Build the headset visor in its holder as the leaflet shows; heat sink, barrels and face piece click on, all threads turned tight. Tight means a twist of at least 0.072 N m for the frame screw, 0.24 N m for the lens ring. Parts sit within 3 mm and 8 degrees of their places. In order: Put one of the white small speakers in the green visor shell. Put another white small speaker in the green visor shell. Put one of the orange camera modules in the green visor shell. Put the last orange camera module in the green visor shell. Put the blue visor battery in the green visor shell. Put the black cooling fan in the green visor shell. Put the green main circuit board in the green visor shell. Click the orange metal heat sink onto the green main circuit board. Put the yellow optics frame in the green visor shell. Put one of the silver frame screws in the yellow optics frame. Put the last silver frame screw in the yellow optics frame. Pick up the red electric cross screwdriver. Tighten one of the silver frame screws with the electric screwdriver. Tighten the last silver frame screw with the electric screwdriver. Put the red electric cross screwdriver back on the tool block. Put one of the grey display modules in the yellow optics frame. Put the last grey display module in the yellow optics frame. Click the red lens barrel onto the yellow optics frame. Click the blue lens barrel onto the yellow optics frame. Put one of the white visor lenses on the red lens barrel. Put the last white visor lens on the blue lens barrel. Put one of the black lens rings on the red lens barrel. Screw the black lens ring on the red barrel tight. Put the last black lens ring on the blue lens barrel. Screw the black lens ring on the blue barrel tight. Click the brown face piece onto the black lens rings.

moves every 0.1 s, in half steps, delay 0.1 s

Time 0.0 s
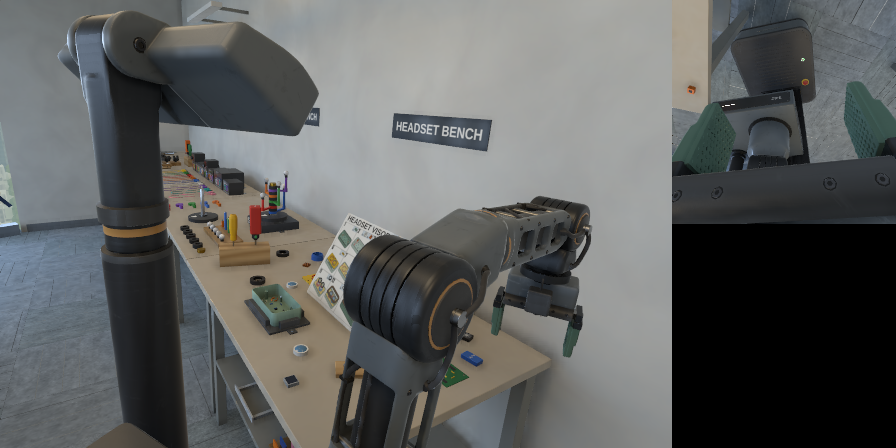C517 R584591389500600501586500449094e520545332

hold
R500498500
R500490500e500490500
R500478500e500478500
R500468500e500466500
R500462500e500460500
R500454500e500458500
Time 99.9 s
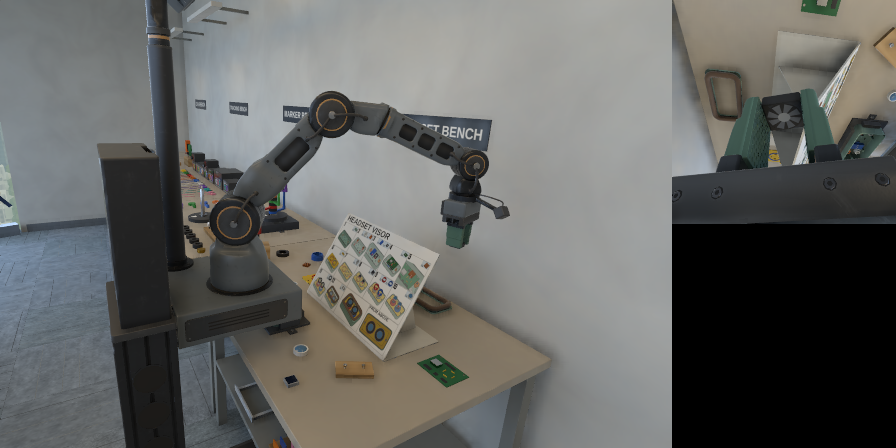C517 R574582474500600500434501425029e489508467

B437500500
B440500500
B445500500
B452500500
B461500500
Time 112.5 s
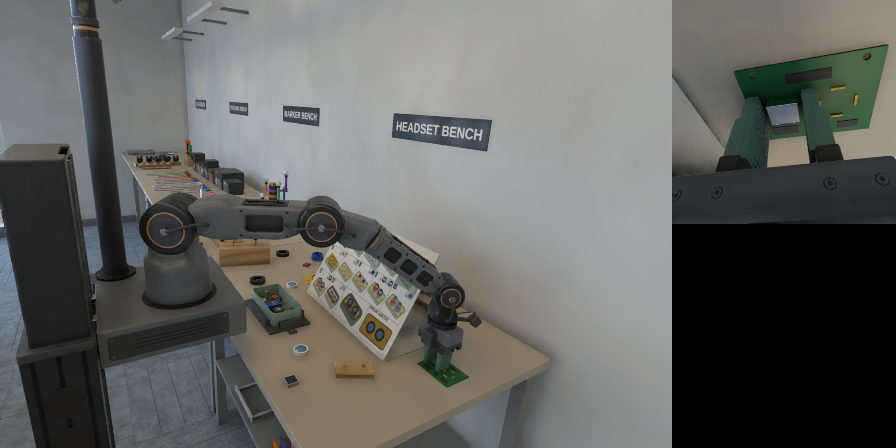C517 R571655458501600501551500414024e496564455

R500500500
hold
R500500500500500500494
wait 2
R500472500
R500442500
R500410500
R496392500
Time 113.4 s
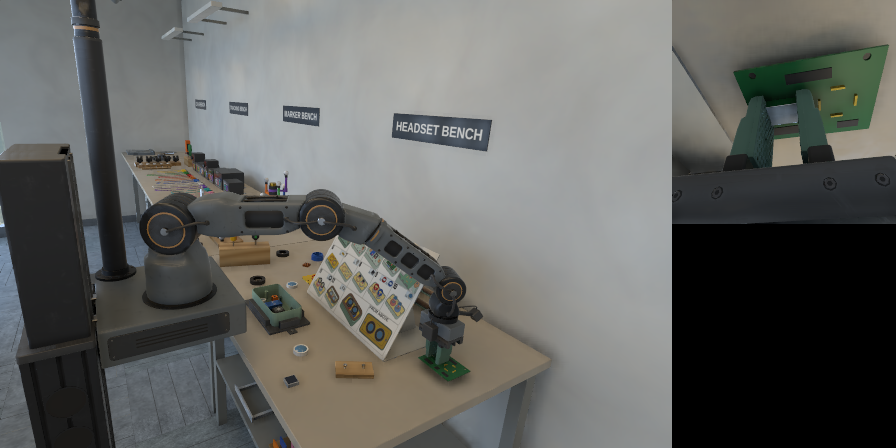C517 R571646458501600501551500414023e495554455

R483386497
R464394495
R433428489
R403464486
R386488483
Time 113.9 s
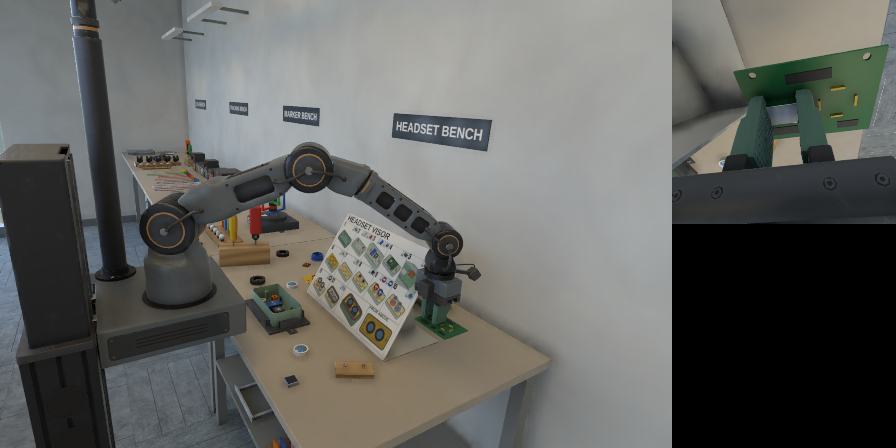C517 R560621457501600501551500414023e484525454

R381502483
R381510483501498502500
R382512485
R382512489
R381510496
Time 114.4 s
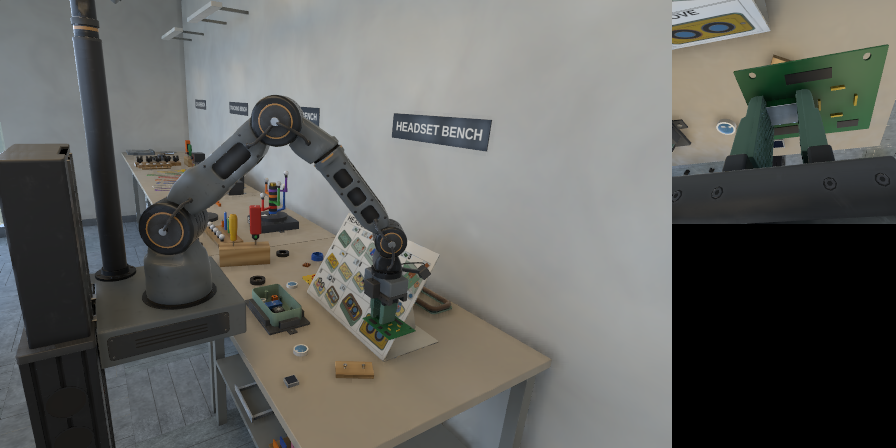C517 R528622452501600501552500415023e468508452

R383510509
R385510523
R391510540
R398512555
R409512569
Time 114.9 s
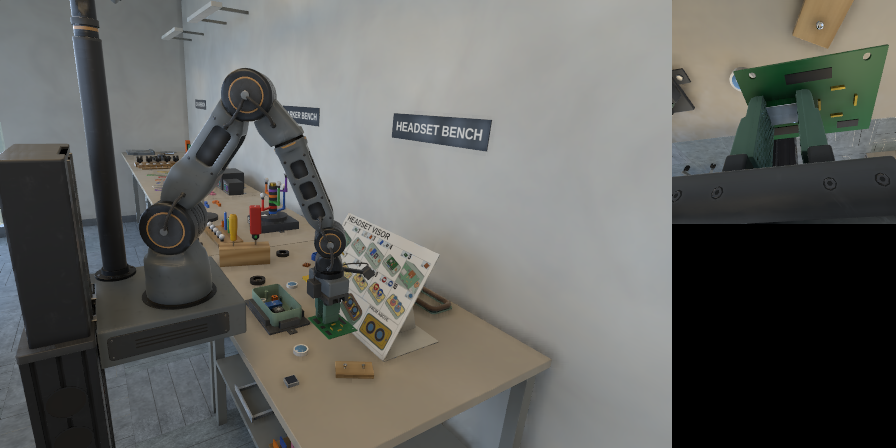C517 R496624458501600501552500414023e455499456

R420510584
R432510596
R442510602
R448508606
R452508609
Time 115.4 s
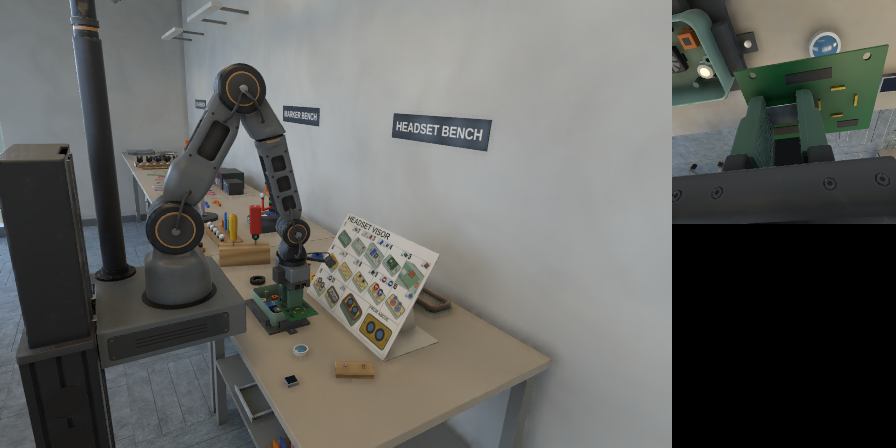C517 R476627483501600500552500414023e449498470

R453508611
R454510608
R457518602
R462530593
R474546567
